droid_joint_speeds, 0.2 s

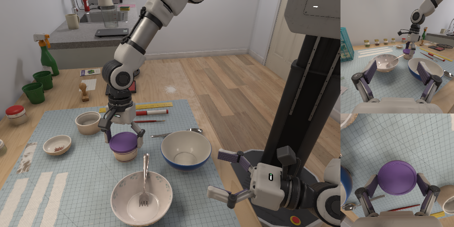R joints 92 16 47 7 -39 -45, 693 -412 55, 11 5 -99, 41 -91 0, 91. L joints 69 -13 21 106 -68 44, 706 -111 145, 26 -97 0, -97 -26 0, 96. Torso joints 785. Camera 1016 3 514, -66 -49 -57, -59 81 -1

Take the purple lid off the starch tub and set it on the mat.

[0.20, 0.01, 0.20, -0.09, 0.02, 0.06, 0.17, 0.01, 0.00, 0.01, 0.01, 0.00, -0.01, 0.00, 0.000]
